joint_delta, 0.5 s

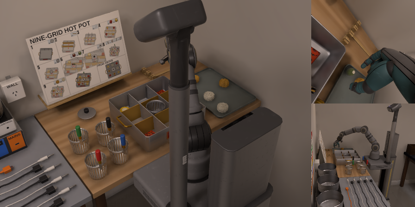R joints 23 32 -8 84 -4 34 -17, 523 -284 121, -23 -23 -95, 95 -27 -17, 26, tips 13 12 105, 13 66 106, 5 36 62. Torso joints 519. Base. Camera -649 624 1109, 65 -44 -62, -58 -81 -3

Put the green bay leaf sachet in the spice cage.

R455640425390425453574499t500500500i500499500m500500500 B500500500
